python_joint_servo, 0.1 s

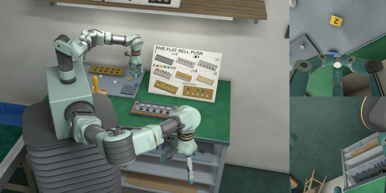R joints -17 118 19 109 -94 98 86, 383 -437 276, 0 0 -100, 0 100 0, 142, tips 0 -82 147, 71 41 147, -71 41 147. L joints 85 70 -94 82 -121 97 44, 472 521 80, 0 1 -100, 50 87 1, 14, tips 0 15 146, 13 -7 146, -13 -8 146. Torso joints 353. Base. Camera -16 -1226 1254, 24 76 -60, 96 -30 0
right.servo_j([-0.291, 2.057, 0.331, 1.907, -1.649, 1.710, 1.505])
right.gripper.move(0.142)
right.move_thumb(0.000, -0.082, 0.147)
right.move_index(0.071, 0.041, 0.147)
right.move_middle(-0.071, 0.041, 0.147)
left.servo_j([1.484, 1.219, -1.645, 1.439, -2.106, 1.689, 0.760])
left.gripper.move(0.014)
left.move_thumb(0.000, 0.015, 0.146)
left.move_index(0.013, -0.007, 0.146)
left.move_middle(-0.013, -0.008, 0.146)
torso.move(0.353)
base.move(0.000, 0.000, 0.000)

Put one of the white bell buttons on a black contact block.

right.servo_j([-0.288, 2.059, 0.331, 1.905, -1.647, 1.713, 1.502])
left.servo_j([1.478, 1.207, -1.635, 1.675, -2.142, 1.709, 1.010])
left.gripper.move(0.000)
left.move_thumb(0.000, 0.012, 0.145)
left.move_index(0.009, -0.005, 0.144)
left.move_middle(-0.009, -0.006, 0.144)
torso.move(0.352)
